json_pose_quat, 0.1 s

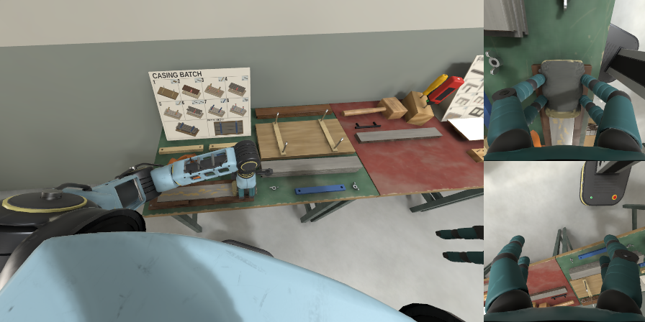R 245 -403 306, 0 0 -100, 0 100 0, 112, tips 19 -66 131, 19 66 131, -19 66 131, -19 -66 131. L 358 74 40, -1 0 -100, -93 -36 1, 50, tips 19 31 131, 19 -36 131, -19 -35 131, -19 32 131. Base. Head 16 58. Camera 117 17 633, 51 15 -85, 27 -96 0
{"right": {"position": [0.245, -0.403, 0.306], "rotation": [0.001, 0.000, -1.000, 0.000], "gripper": 0.112, "thumb": [0.019, -0.066, 0.131], "index": [0.019, 0.066, 0.131], "middle": [-0.019, 0.066, 0.131], "ring": [-0.019, -0.066, 0.131]}, "left": {"position": [0.358, 0.074, 0.040], "rotation": [0.001, 0.824, -0.566, -0.004], "gripper": 0.050, "thumb": [0.019, 0.031, 0.131], "index": [0.019, -0.036, 0.131], "middle": [-0.019, -0.035, 0.131], "ring": [-0.019, 0.032, 0.131]}, "base": [0.000, 0.000, 0.000], "head": [0.278, 1.013]}

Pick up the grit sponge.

{"right": {"rotation": [0.000, 0.000, -1.000, 0.001]}, "left": {"position": [0.351, 0.091, 0.039], "rotation": [0.002, 0.824, -0.566, -0.005], "gripper": 0.046, "thumb": [0.019, 0.029, 0.131], "index": [0.019, -0.033, 0.131], "middle": [-0.019, -0.032, 0.131], "ring": [-0.019, 0.028, 0.131]}}
